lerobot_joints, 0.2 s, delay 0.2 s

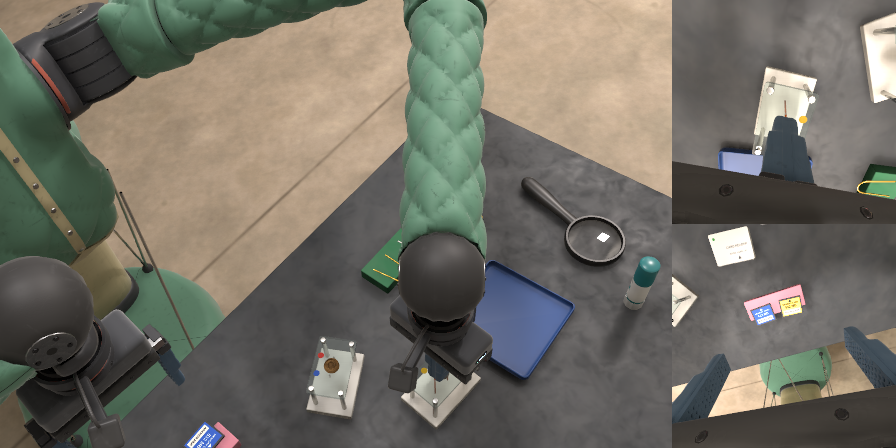R joints 109 37 -85 114 -70 98 -101, 638 -59 215, 0 0 -100, 0 -100 0, 110. L joints 113 45 -112 100 105 -82 -39, 797 240 74, 0 -1 -100, -100 0 0, 0. Torso joints 445. Camera 1030 -47 870, -49 36 -80, 70 70 -11
{"right_j1.pos": 108.8, "right_j2.pos": 36.8, "right_j3.pos": -85.1, "right_j4.pos": 113.8, "right_j5.pos": -70.0, "right_j6.pos": 98.3, "right_j7.pos": -100.9, "right_grip.pos": 100, "left_j1.pos": 113.5, "left_j2.pos": 45.4, "left_j3.pos": -111.7, "left_j4.pos": 100.4, "left_j5.pos": 105.0, "left_j6.pos": -82.1, "left_j7.pos": -39.1, "left_grip.pos": 0, "t1.pos": 444.8}

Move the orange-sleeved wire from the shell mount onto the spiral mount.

{"right_j1.pos": 108.8, "right_j2.pos": 36.8, "right_j3.pos": -85.1, "right_j4.pos": 113.8, "right_j5.pos": -70.0, "right_j6.pos": 98.4, "right_j7.pos": -100.9, "right_grip.pos": 100, "left_j1.pos": 113.7, "left_j2.pos": 45.4, "left_j3.pos": -111.4, "left_j4.pos": 100.2, "left_j5.pos": 105.3, "left_j6.pos": -82.7, "left_j7.pos": -39.2, "left_grip.pos": 0, "t1.pos": 444.5}
